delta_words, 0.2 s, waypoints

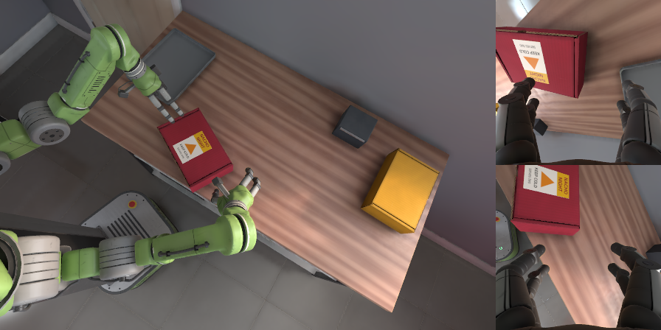R 17 775 182, 2 81 59, 79 -37 48, 99, tips 19 -58 147, 18 57 147, -18 57 147, -18 -57 147. L -214 795 469, 36 93 -11, -49 29 82, 126, tips 18 74 146, 18 -74 146, -18 -74 147, -18 74 146. Base. Camera 947, 7 95 31, 100 -7 0

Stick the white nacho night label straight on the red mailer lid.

R right 1 tipaway 0 open 1t500500500i500500500m500500500r500500500 L left 9 up 11 away 24 ccw 1 tipright 3t500500500i500500501m500500500r500500500 B500500500
